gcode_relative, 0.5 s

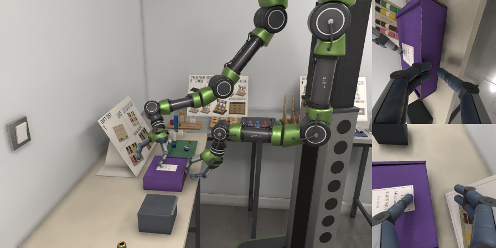R 675 -48 934, 43 55 -72, 89 -39 23, 81, tips 0 -51 145, 12 48 147, -12 48 147. L 505 32 893, 73 -23 -64, -61 20 -77, 12, tips 0 15 146, 12 -14 147, -12 -14 147. Base. Camera 712 1176 1531, -15 -93 -34, -99 17 -2

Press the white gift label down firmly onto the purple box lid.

T1 G91 G1 X-41.1 Y13.1 Z-1.2 A0.0 B0.0 C0.0 S79.8
T1 M100 (thumb) 0.0 -0.2 -0.5
T2 G91 G1 X0.5 Y-0.7 Z-0.9 A0.0 B0.0 C0.0 S12.2
